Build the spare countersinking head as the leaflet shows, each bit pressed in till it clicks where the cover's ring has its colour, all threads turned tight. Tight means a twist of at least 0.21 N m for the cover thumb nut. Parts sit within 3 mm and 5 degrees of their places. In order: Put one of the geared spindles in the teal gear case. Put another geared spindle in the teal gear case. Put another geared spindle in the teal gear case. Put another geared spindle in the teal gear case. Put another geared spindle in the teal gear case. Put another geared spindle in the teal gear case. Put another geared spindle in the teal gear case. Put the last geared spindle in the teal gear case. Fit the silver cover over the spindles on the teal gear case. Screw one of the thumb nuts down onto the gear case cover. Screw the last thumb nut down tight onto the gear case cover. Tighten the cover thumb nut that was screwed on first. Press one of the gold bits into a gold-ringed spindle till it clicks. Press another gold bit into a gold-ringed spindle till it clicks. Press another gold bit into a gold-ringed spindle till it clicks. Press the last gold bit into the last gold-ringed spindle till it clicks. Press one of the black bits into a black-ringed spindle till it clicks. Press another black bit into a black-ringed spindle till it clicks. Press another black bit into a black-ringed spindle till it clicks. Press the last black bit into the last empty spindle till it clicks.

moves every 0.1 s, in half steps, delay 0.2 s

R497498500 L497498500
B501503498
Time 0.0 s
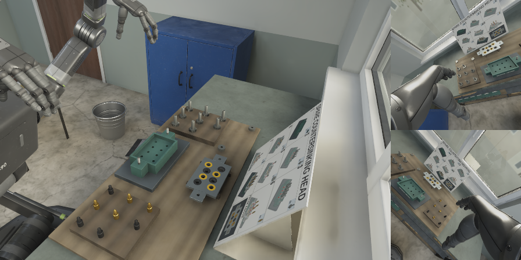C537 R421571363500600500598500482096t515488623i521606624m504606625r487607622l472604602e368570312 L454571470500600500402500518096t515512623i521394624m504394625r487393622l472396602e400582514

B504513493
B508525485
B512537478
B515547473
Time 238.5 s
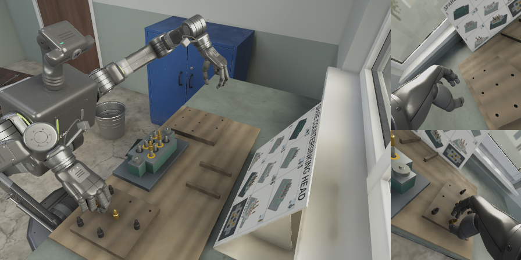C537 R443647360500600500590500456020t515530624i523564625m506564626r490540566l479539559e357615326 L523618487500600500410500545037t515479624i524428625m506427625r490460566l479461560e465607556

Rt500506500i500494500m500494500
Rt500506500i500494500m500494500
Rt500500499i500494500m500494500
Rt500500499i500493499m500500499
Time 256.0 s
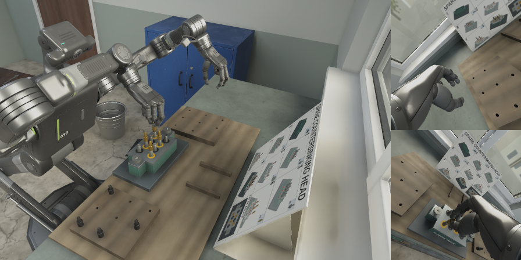C537 R472625426503600491590493456002t515538625i524553626m506556625r490540566l478539559e410580371 L524618487500600500410500545037t515479624i524428625m506427625r490460566l479461560e465607556

R497512500t500506497i499497498m500498498r500500499
R494516499t501510496i499496498m500497498r500500497l501500498
R494518499t501512495i499496498m500496498
R496522501t501511497i499496499r500500497l501500497
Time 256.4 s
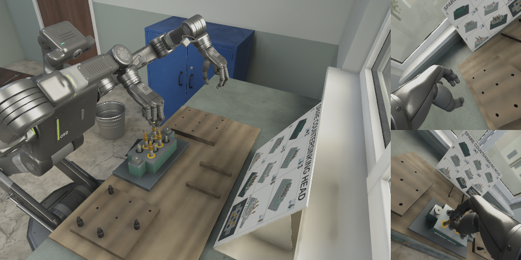C537 R472626426504600491590493456000t515539624i523551625m506555624r490540565l479539559e410580371 L523618487500600500410500545037t515479624i524428625m506427625r490460566l479461560e465607556

R498522501500500503500m500496499r500500497
R497516500l500500498
R497510500r500500497l500500498
R497502500
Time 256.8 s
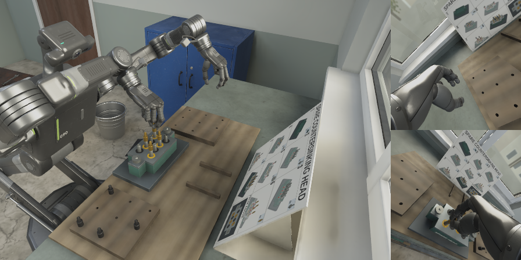C537 R472627427504599491589492456000t516540624i524551625m506555624r490540561l479539556e411581371 L523618487500600500410500545037t515479624i524428625m506427625r490460566l479461560e465607555

R499500498t500510496r500501497l500501498
hold
R496500498r500501498l500501498
hold
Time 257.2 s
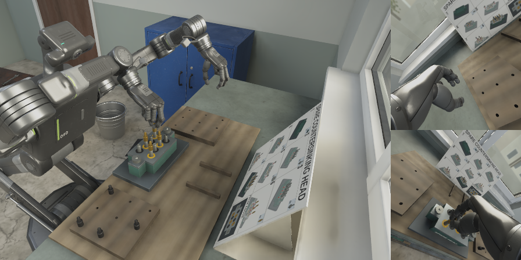C537 R472627426503600491589493456000t516541624i524551625m506555624r490541558l479540553e411581371 L524618487500600500410500545037t515479624i524428625m506427625r490460566l479461560e465607555

Rt500509497i499495498r499501498l500501498
Rt500507497i499496498m500497499r499501499
R497500500t500502500i500499500m500499500r500500501l500500501
R497498500t500499500i500501500m500501500
Rt500499500i500502500m500502500
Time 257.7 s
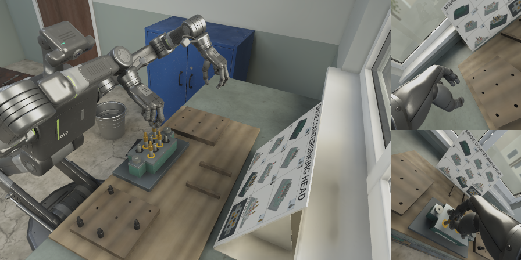C537 R472627426503600491590493456000t516540624i524551625m506555624r490542556l478541551e411581371 L524618487500600500410500545037t515479624i524428625m506427625r490460566l479461560e465607555

R497494500t500499500i500503500m500502500
R495476496t500498500i500504500m500503500
R492458489t500494500i500508500m500506500r500499501l500499501
R479460458502504499500t500491500i500512500m500510500r500500502l501498503
